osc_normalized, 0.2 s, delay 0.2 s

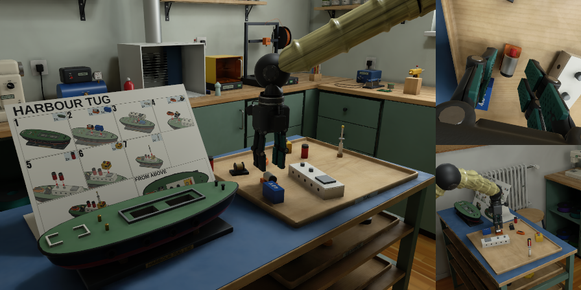R 714 -479 74, -1 1 -100, -62 -79 0, 42. Camera 363 333 407, 50 -80 -31, -85 -53 -1

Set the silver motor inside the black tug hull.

[-0.002, 0.002, -0.064, 0.000, 0.000, 0.000, 0.25]
